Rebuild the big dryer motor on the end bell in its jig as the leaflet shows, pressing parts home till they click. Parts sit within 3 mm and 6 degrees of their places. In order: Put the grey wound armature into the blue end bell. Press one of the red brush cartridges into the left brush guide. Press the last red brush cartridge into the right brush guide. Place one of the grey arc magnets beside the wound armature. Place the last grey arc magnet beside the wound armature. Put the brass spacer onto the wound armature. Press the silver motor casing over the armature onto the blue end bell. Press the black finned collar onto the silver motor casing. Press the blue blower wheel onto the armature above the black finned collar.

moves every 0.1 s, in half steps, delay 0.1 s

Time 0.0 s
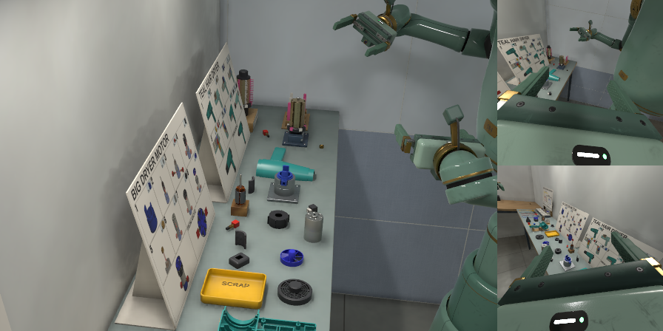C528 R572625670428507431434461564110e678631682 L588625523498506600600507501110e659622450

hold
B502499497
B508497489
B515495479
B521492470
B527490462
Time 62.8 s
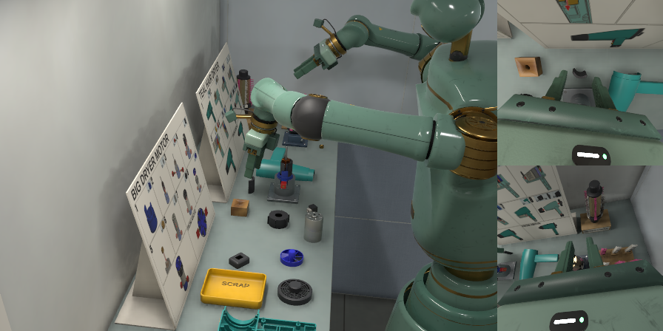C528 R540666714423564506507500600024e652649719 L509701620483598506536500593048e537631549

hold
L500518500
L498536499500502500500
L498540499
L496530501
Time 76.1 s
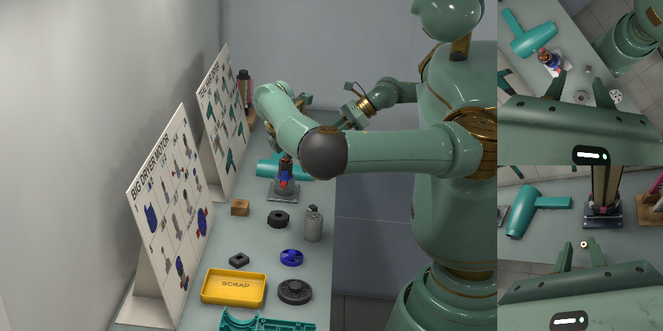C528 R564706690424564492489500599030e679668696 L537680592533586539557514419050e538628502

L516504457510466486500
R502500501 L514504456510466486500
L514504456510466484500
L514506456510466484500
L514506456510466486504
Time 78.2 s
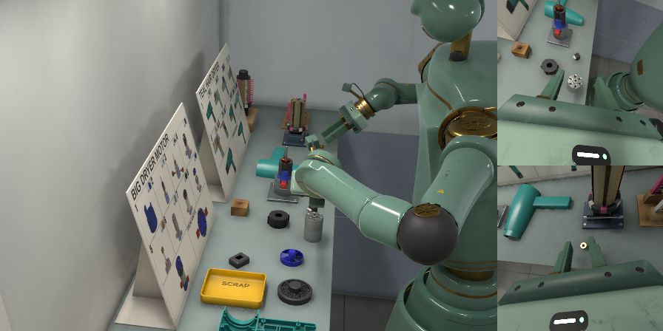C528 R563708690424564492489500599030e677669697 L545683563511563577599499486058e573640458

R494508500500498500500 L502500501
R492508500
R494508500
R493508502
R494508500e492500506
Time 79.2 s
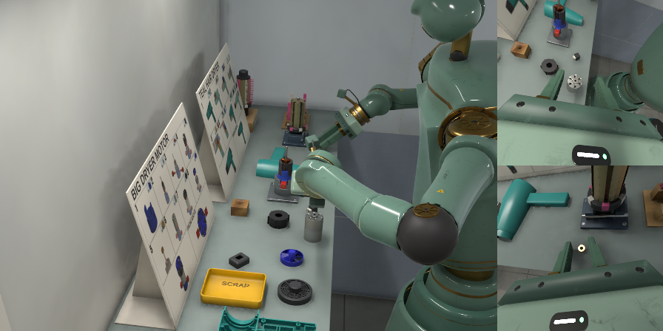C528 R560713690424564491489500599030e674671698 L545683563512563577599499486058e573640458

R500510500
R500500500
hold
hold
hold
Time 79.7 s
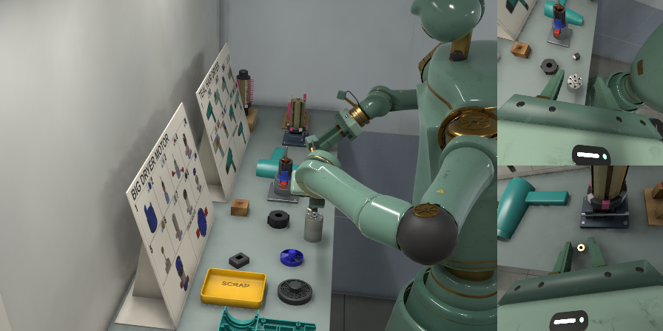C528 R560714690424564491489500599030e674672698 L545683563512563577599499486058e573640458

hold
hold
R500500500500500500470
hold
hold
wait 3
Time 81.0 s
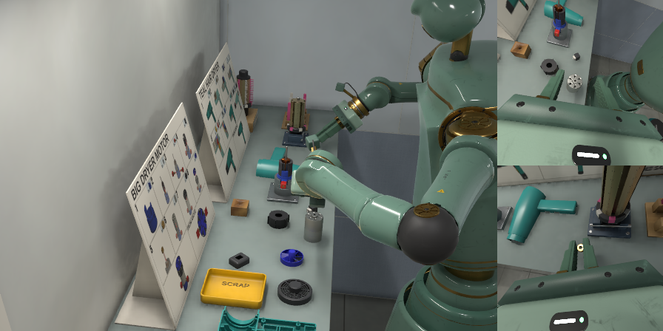C528 R557706685425565487483500599012e672670701 L545683563511563577599499486058e573640458

R442460412499468502500e400474565
R441458408500466500500e383462566
R448456408500466500500
R459456413498470499500
R469460420498474499500e411508510
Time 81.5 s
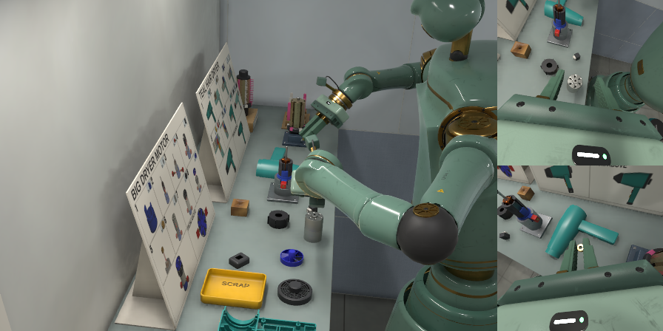C528 R543695663431565468457499590012e646663716 L545683563511563576599499486058e573640458

R472458416499474502500
R476452403499472502500
R482446396498470499500
R489446394498468499500
R487450399500468500500
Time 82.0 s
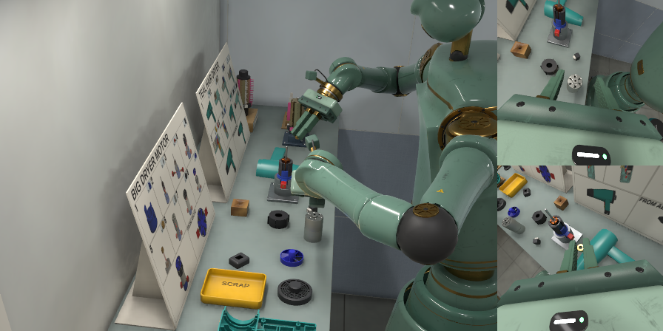C528 R536683640441565452437500578012e621670715 L545683563512563576599499486058e573640458

R479456408499470502500
R478470426498476499500
R484492450498484499500
R491504473
R497506489499496502500
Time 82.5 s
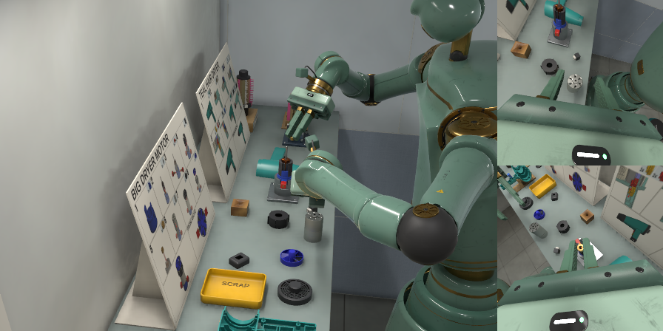C528 R532677621452565441422500563012e597674705 L545683563512563576599499486058e573640458

hold
R500502500
hold
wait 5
R504500501
hold
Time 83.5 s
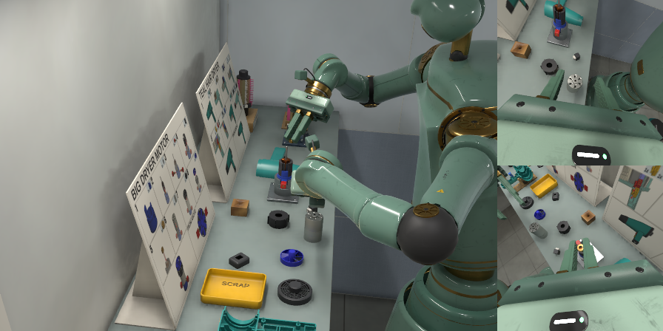C528 R531677620452565440422500562012e597675704 L545683563512563577599499486058e573640458

hold
R500498500
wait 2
R499500498
R495500495
R492498492
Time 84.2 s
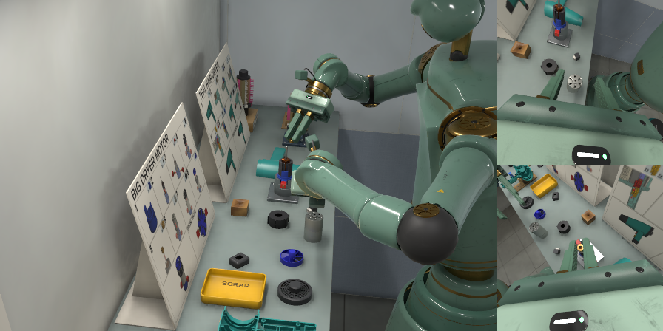C528 R531677620452565440422500562012e597675704 L545683563512563577599499486058e573640458

R492498492
R492498492
R494500490498500499500
R494500490
R494500492
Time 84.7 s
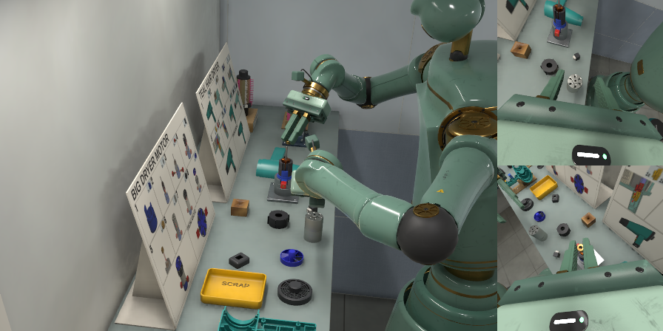C528 R529677618453564440422500562012e594675702 L545683563512563577599499486058e573640458

R495504495
R499508498
R500510500
R502510501
R502512501
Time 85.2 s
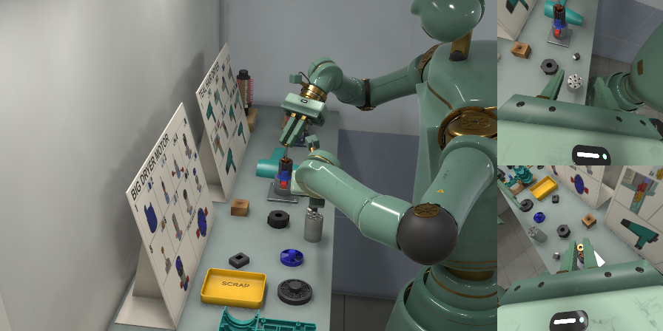C528 R528679617453564440422501562012e594676701 L545683563512563577599499486058e573640458

R500512500
R500510500
R502510501
R502510501
R502510501
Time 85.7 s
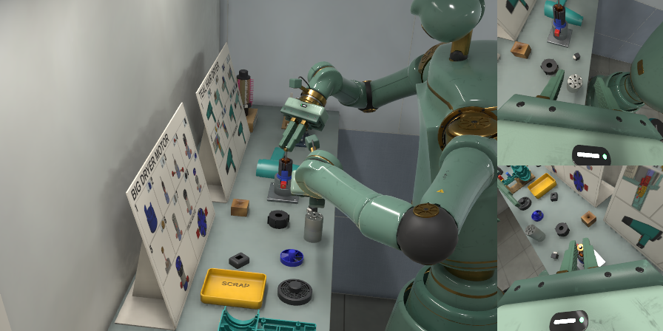C528 R528682617453564440422501562012e595678701 L545683563512563577599499486058e573640458

R500510500
R500510500
R500512500
R502512501
R502510501
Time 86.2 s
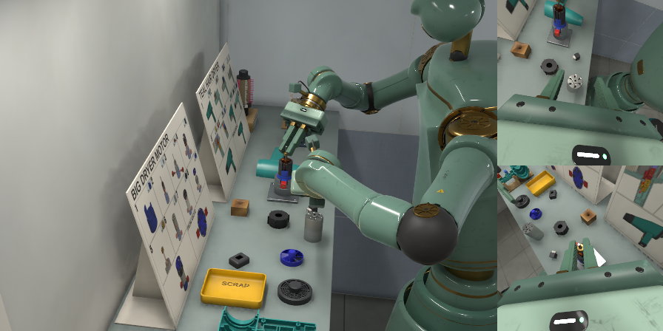C528 R528685617453564440422501562012e596679701 L545683563512563577599499486058e573640458

R502510501
R500510500
R500510500
hold
R500500500
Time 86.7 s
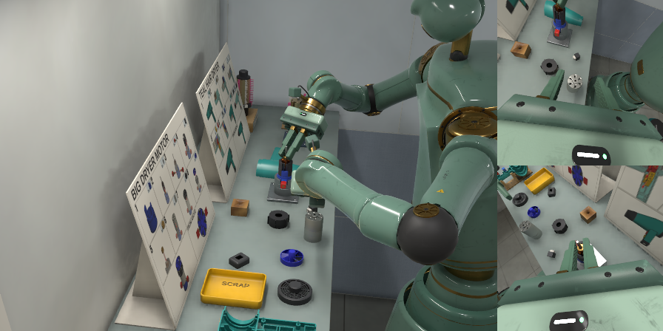C528 R528688617452564440422500562012e598680700 L545683563512563577599499486058e573640458

R500500500
hold
hold
hold
hold
R502500501500500500514
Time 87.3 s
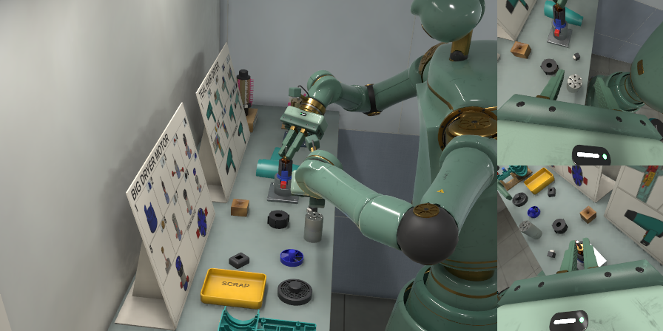C528 R528688617453564440422501562012e598680700 L545683563512563577599499486058e573640458

R502500501500500500512
hold
hold
R502496501 L500502500
R511480513 L498522501
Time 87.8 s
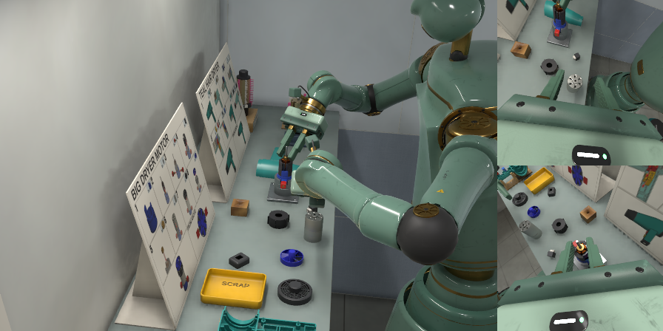C528 R528688617453564440422501562024e598680701 L545683563512563577599499486058e573640458

R522462526 L495544503499502502500
R527450538 L495552503497502503500
R526450542500502500500 L498546501
R511458553500510500500 L500530500
R494470563500520500500 L500514500
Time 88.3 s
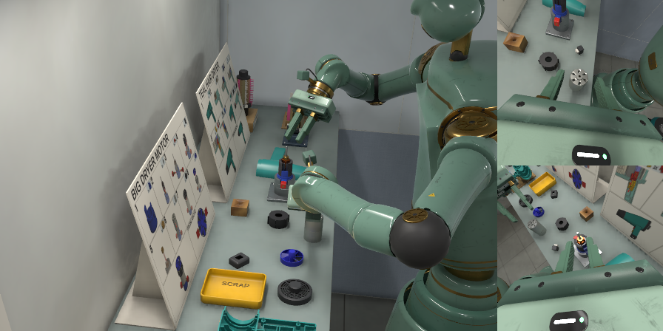C528 R533678625451564441423501564024e602674707 L544694563512564576599500485058e571644459

R475482572499530502500
R465490580499536502500
R459494586499538502500 L502500499
R459494586499538504500
R462494583499538504500
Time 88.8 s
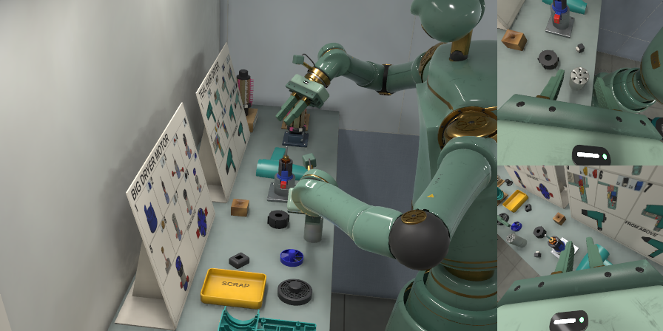C528 R526674645436563456444500583024e610668713 L544695563511564576599500485058e571644459

R465494578499536502500
R472496561499528502500
R480496544499520502500
R490498522
hold
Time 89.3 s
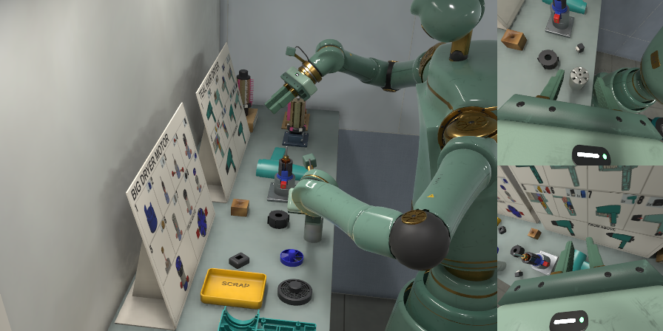C528 R519673662426561473466500594024e614666715 L544695563511564576599500485058e571644459

R500498500
hold
hold
hold
L503518511502502501500
L505538520
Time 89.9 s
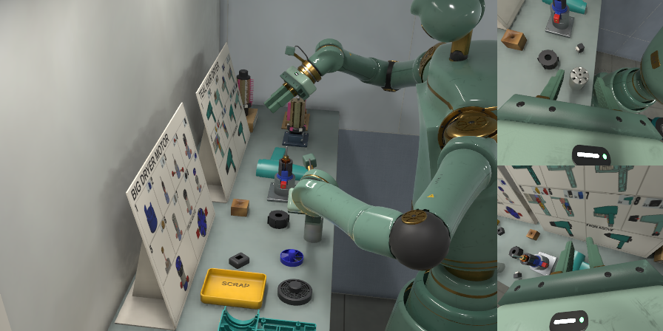C528 R518673662426561473466500594024e614666715 L544695563511564576599500485058e571644459

L506546524
L505540522
L504532518
L501524511
L501514504
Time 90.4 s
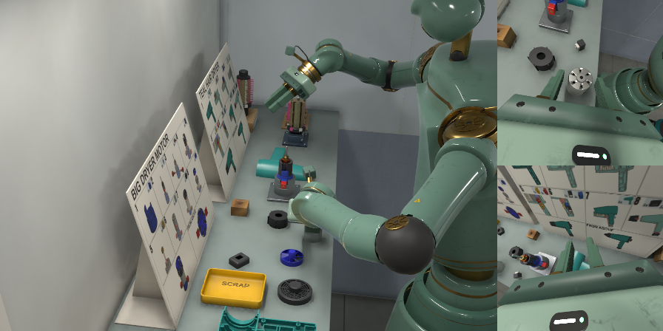C528 R518673662426561473466500594024e614666715 L545704569512564576599500484058e567649463

hold
hold
L500500500500500500460
L500500500500500500460
L502498501500500500460
